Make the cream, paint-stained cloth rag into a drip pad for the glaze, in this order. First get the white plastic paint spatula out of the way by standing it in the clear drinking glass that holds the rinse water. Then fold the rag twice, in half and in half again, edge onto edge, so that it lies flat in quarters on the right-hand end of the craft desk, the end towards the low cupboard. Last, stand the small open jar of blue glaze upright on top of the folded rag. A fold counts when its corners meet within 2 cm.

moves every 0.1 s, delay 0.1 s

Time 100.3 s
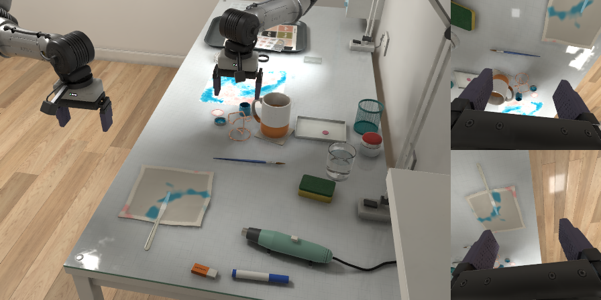C537 R422651467500600500401500516094e356611516 L510652506500600500401500516094e555608575

hold
B501500503
B505500512
B511500524
B517499536
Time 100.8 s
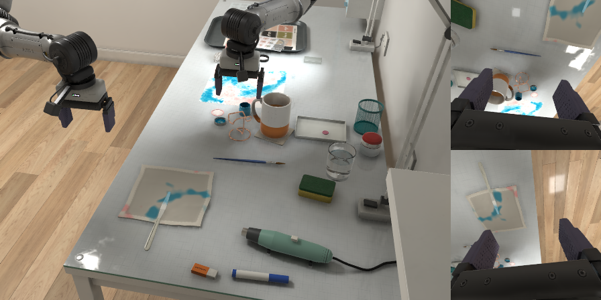C537 R425652466500600500401500513094e357611514 L512652507500600500401500513094e555608576

B522499546
B526498556
B529496564
B533495571
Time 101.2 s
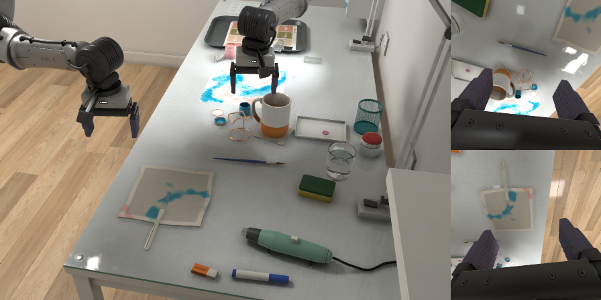C537 R442651459500600500400500499094e367611499 L523652512500600500400500499094e555608586

B535493575
B536490578
B535488578
B533486577
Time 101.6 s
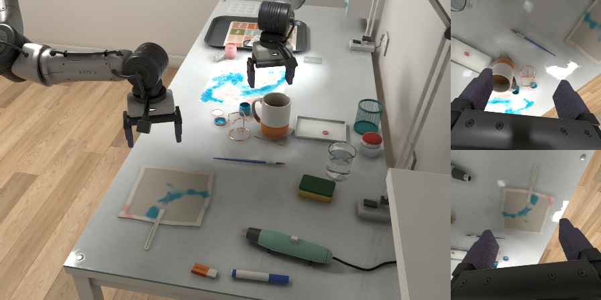C537 R467651453500600500403500476094e385611475 L533652523500600500403500476094e549608602

B531485575
B528485570
B525485563
B520486554
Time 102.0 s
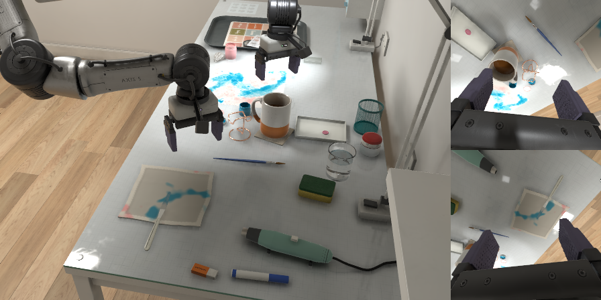C537 R489651453500600500410500456094e405611457 L538652536500600500410500456094e537608617

B515488544
B511491533
B508494522
B504497511
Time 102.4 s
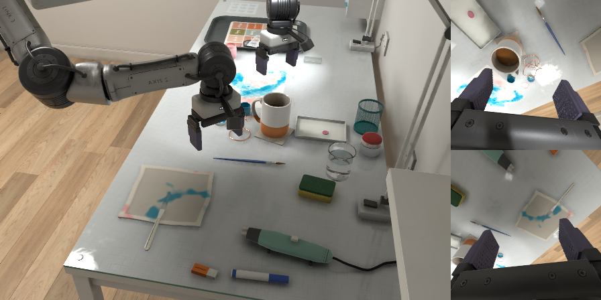C537 R499651456500600500416500445094e417611448 L538652544500600500416500445094e526608625

hold
hold
hold
hold
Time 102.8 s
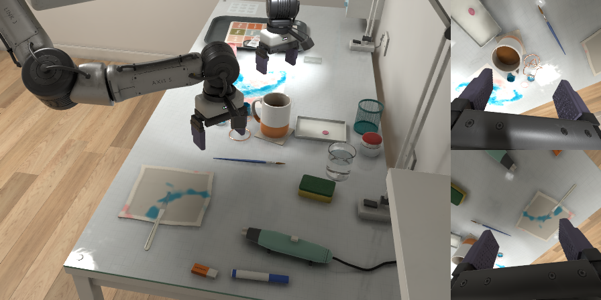C537 R500651456500600500417500444094e419611447 L538652545500600500417500444094e524608626

hold
R493502498500500500460 L493504491500502500460
R485503497500501500460 L485509481500504500460
R475505494500502500460 L475514470500506500460
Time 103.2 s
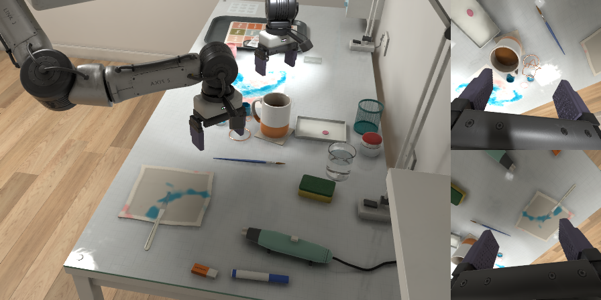C537 R498652456500600500417500444094e418611447 L537653543500600500416500446094e525609624

R469506493500502500460 L469517463500508500500
R463508491500502500460 L465519458500509500460
R460509490500502500460 L464520456500509500465
R459509490500503500467 L463521456500509500500
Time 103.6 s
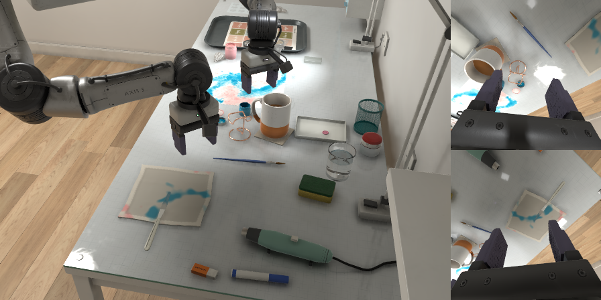C537 R485655452500600500415500447061e406616442 L524661526500600500410500456064e525621610

R458509490500503501500 L463521456499510500500
R458509490500503501500e459505489 L464520457499510501500
R459509491501502500500 L465520457500509501500
R459509491501502500500 L465520456500509500500
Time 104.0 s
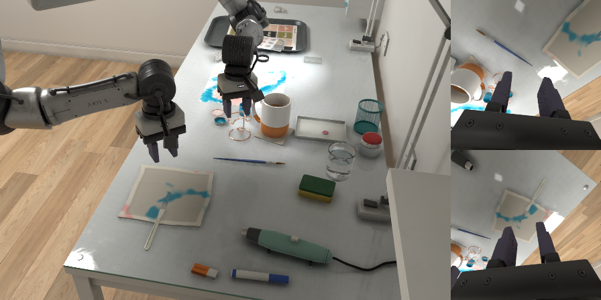C537 R467658448500600500413500451033e388620437 L509670507500600500405500469042e519635590

R459509490500503500500 L464520457500509500500
R459509490500503500500 L464520457500509500500
R459508490500503500500 L464520457499510500500
R458508490 L464520456499510500500
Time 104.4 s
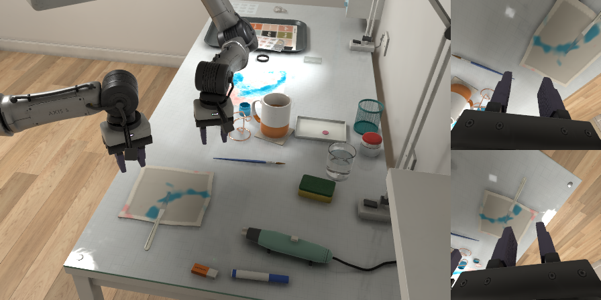C537 R449662443500600500411500454033e370621434 L494679488500600501402500483042e511642570

R458509491500502501500 L464520457500509500500
R459509491500503500500 L464520457500509500500
R459509490500503500500e459490501 L464520457499509500500
R458509490500503500500 L464520456499509500500
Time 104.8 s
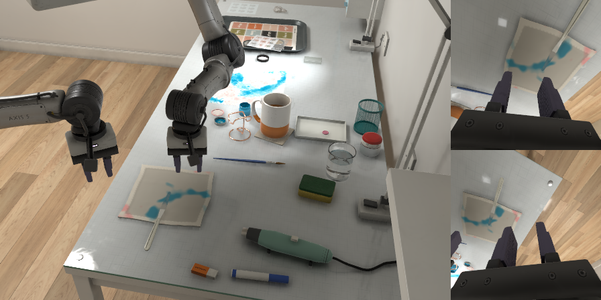C537 R431666439500600500409500458033e352620435 L478687469500600501400500497042e500645550

R459509490 L465520457500509500500
R459509491500502500500 L466523458500509500500
R460508491500503500500 L468527461499509500500
R463507491 L475536470499507500500
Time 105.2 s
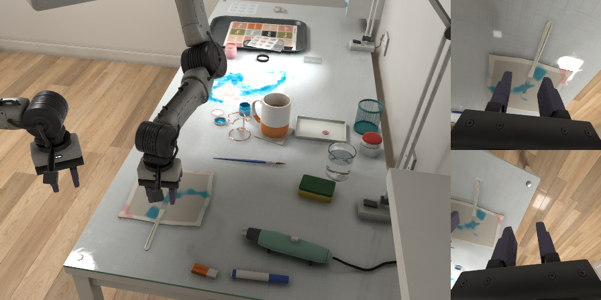C537 R414670434500600500408500461033e334615436 L464697450501600501401500511042e488642530

R469506492500502500500 L484542481500504501500
R478505495 L493538492
R485504497500501501500 L498528498499500500500
R493502499 L501515501
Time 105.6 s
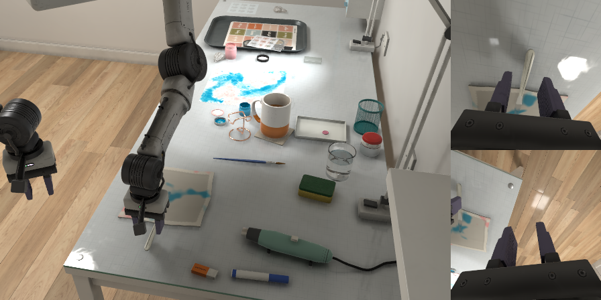C537 R402672431500600500407500463033e322609438 L457713443500600501401500516042e475637517

L501505501
R500500500
hold
hold
Le503497497
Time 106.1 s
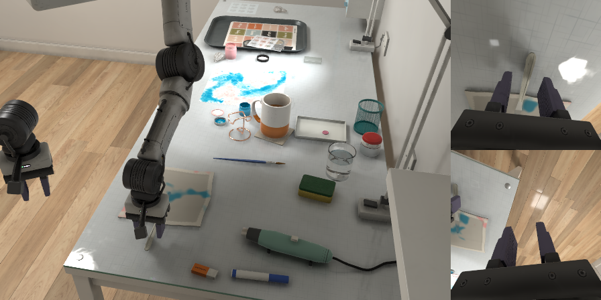C537 R400672431500600500407500463033e321608439 L457715443500600500401500516042e473637517

hold
L501500499e507495495
L500502500e506496495
L500503499e501497496
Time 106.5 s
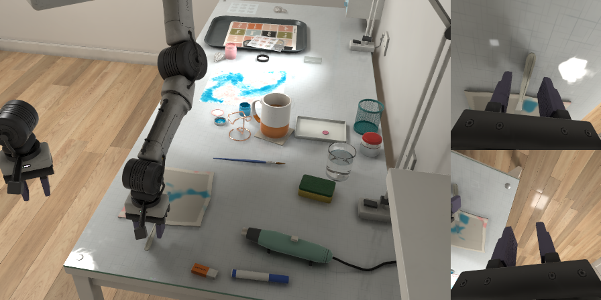C537 R400672431500600500407499463033e321608439 L457715443500600500401500516042e475635515

L499504499
L499505499
L500505499
R500500500 L500505499
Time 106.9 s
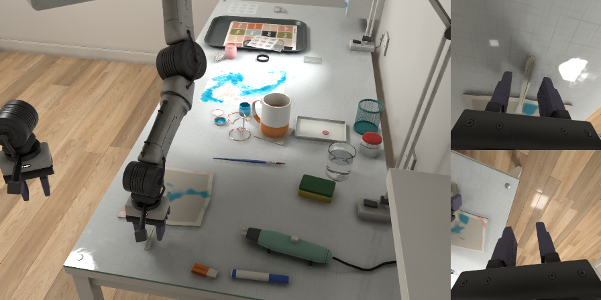C537 R400672431500600500407499463033e321608439 L457717442500600500401500516042e474634514

L499505499
L499505499500500501500
L500505499
L501505499
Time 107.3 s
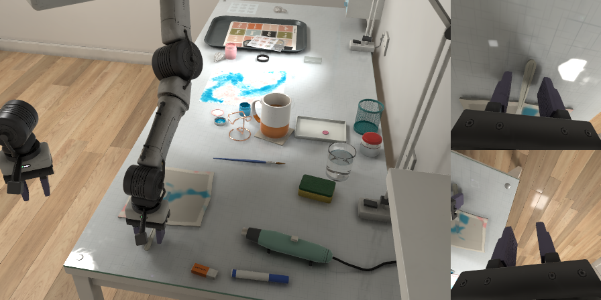C537 R400672431500600500407499463033e321608439 L457720442499600500401499516042e472633512

L500505499
L499505500
L500505500
L500505500
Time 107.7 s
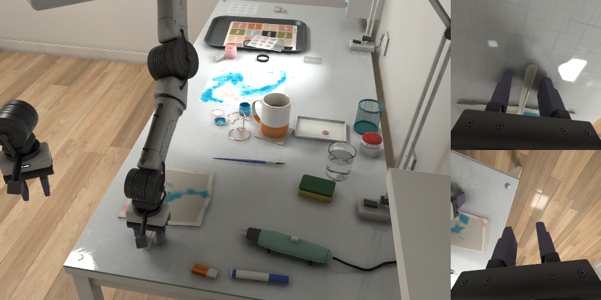C537 R400672431500600500407499463033e321608439 L457722442499600500401499516042e469632510

L500505500
L500506500
L500500500
hold
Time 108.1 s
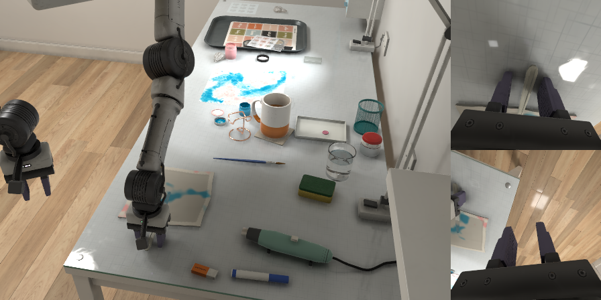C537 R401673431500600500407500463033e321608439 L457723442500600500401500516042e467630508

hold
hold
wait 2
L500500501500500500468
hold
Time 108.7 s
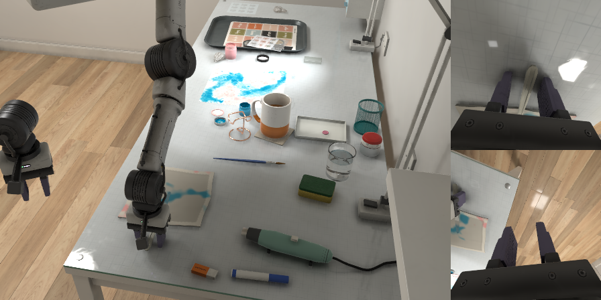C537 R400672431500600500407499463033e321608439 L457723442500600500401500516042e468631509

L500500500
hold
hold
L500500500
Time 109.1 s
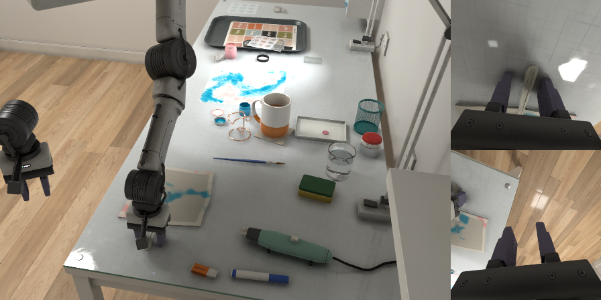C537 R400672431500600500407499463033e321608439 L457723442500600500401500516042e468631509

hold
hold
hold
hold
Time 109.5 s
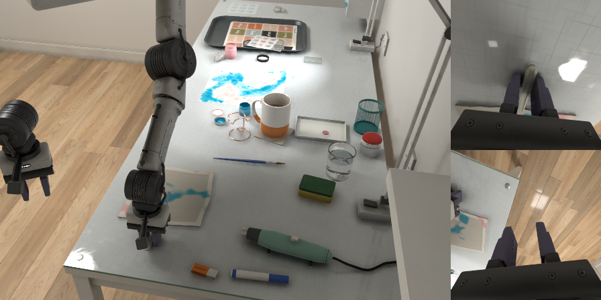C537 R400672431500600500407499463033e321608439 L457723442500600500401500516015e468631509

hold
hold
L500495500500500500496
L500483500500500500505
L505470501499500500500
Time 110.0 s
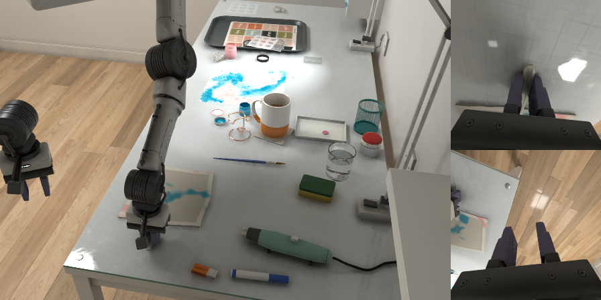C537 R400672431500600500407499463033e321608439 L457722442500600500401500516014e469631510

L514460503497499500500
L524457506494498500500
L536461509491496500500
L546465511488495501500
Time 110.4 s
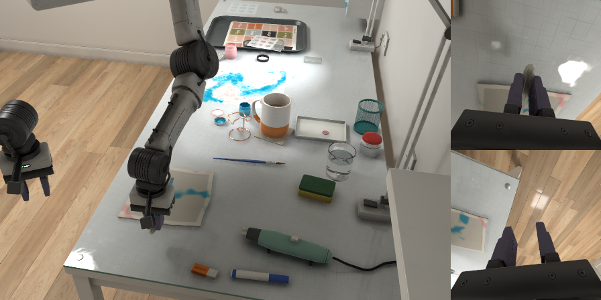C537 R400672431500600500407500463033e321608439 L462706443500600495401501514014e484637521

L552467512487495501500
L553469512486495501500e546498538
L553469511486495501500
L553469511486495501500
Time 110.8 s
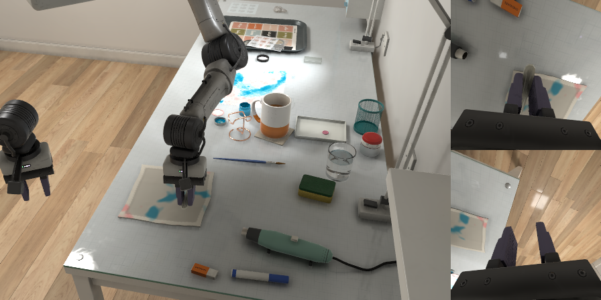C537 R400672431500600500407500463033e321608439 L483692448500597476400502507014e504639538

L552469511486495501500
L553468511486495500500
L553469512487495500500
L552469512487495501500
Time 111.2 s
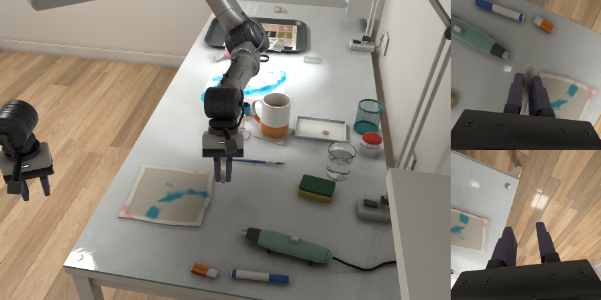C537 R400672431500600500407500463033e321608439 L505678454502590457400502499014e518635554

L553471513486495501500
L555475515486495500500
L556480517487494499500
L557485518488494499500
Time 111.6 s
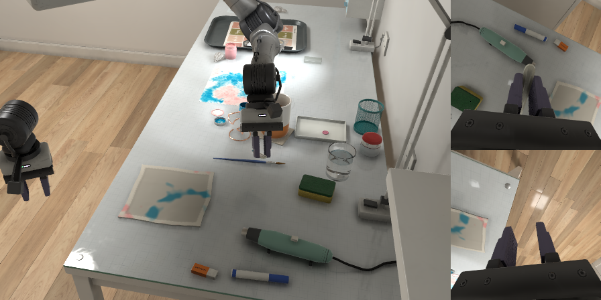C537 R400672431500600500407500463033e321608439 L528666460506580440400501491014e528629569

L558489520488494498500
L558492521488495497500
L558493522489495497500
L558493521489494498500
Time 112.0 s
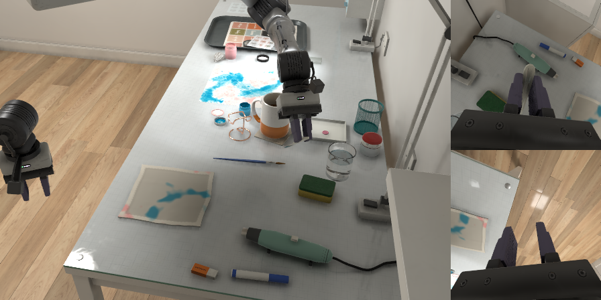C537 R400672431500600500407500463033e321608439 L553660469513568428401501483014e534622583

L559492522489494498500
L557493522489494498500
L552494520490495498500
L547495517491495498500
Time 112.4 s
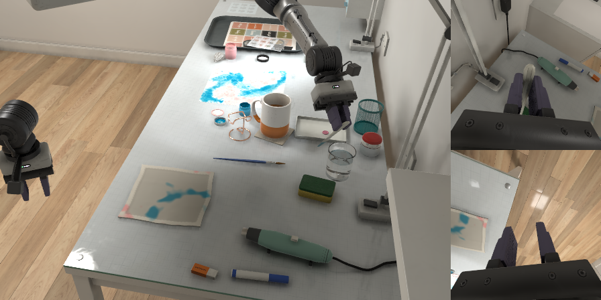C537 R400672431500600500407500463033e321608439 L577657479522555419403501475014e539614591

L539494514493496498500e504493501
L528496511494497499500
L514499506
L505500502
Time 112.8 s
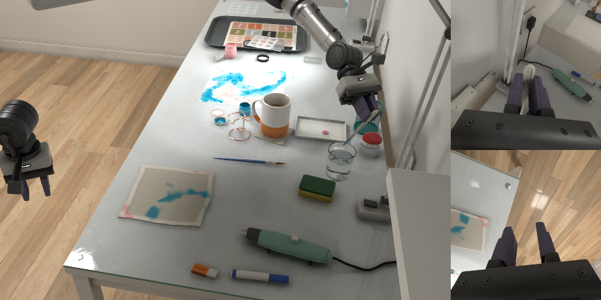C537 R400672431500600500407500463033e321608439 L594655485528545415405500469014e541611592

hold
hold
hold
hold
L499511501
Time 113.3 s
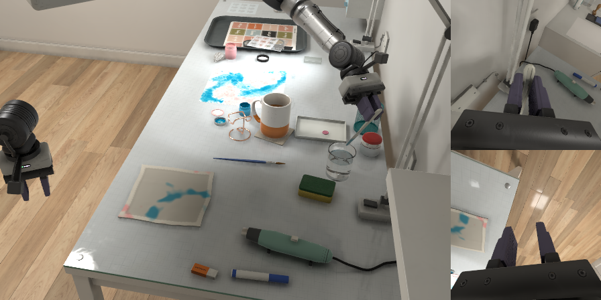C537 R400672431500600500407499463033e321608439 L595655486528544415405500469014e540611591

L499521502501500500500
L497529503502500501500
L498530504503500501500
L499531505503500501500
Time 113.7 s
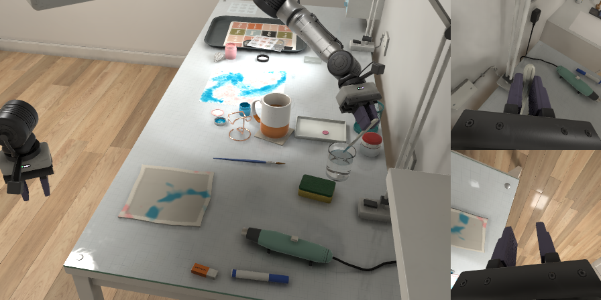C537 R400672431500600500407499463033e321608439 L595664487528546415405500469014e537616589

L499531506504500501500
L498532506505499501500
L498531506505499501500
L498527506504500501500
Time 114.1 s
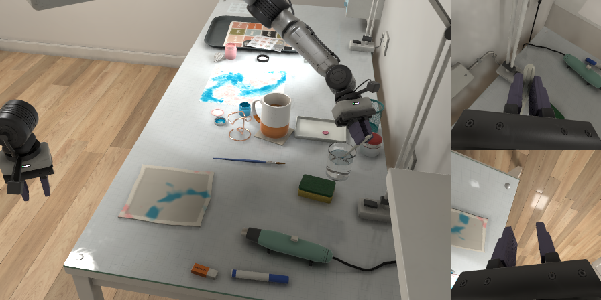C537 R400672431500600500407499463033e321608439 L594677489527551419405500468014e533623585

L499521505504500501500
L500512503
L500504501
L500501500500500501500
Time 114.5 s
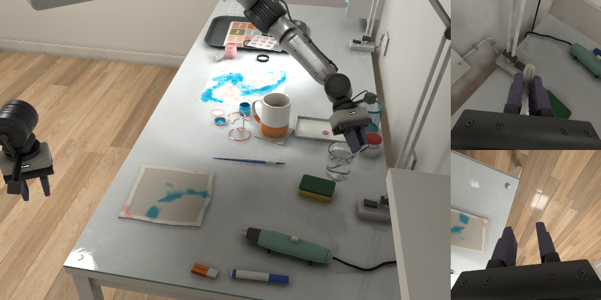C537 R400672431500600500407499463033e321608439 L594685491527555421405501468014e531626582

hold
hold
hold
L500499500500500500518
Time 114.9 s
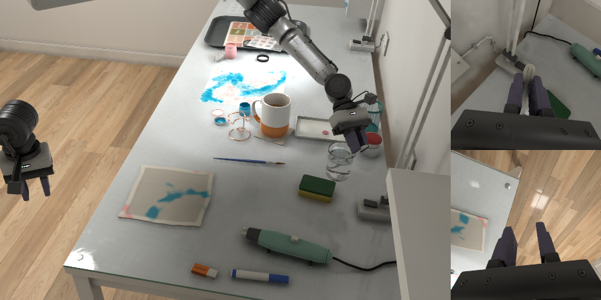C537 R400672431500600500407500463033e321608439 L594685491526555421405500468014e531626582

hold
L500500500
hold
hold
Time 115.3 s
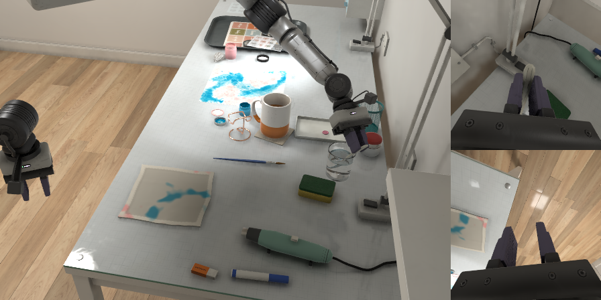C537 R400672431500600500407499463033e321608439 L594685491526555421405500469018e531626582

hold
hold
hold
R501500500 L500498501
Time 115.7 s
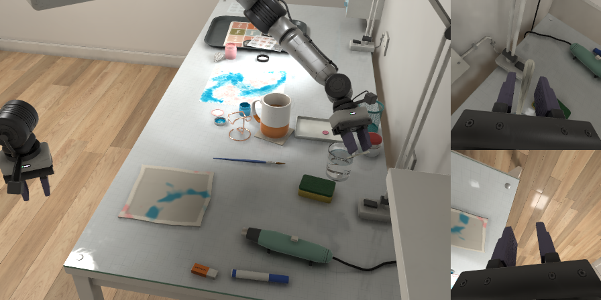C537 R400672431500600500407499463033e321608439 L594685491526555421405500468032e531626582

R509503503500501500500 L498490507e507490515
R518506506500503500500 L494482514501500499500e513480528
R527509509500505500500 L485478519504502500500e519467536
R532510510500505500500 L474478520506503501500e518464537
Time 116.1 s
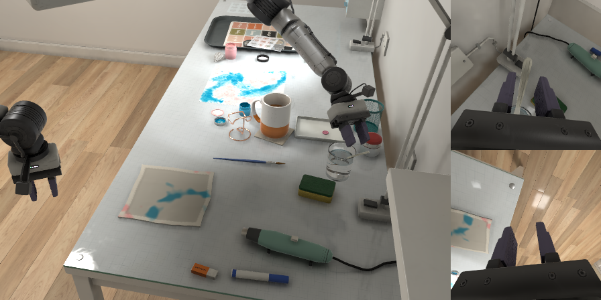C537 R405674433500600500406500466033e324611439 L592680495527556422405501468032e533621588

R535510511500506500500 L464485516509504501500e509475531
R536511512500506500500 L455496509512506501500e499491522
R538512512500506500500 L450503504515506502500
R542513512500507500500 L446506503517507502500
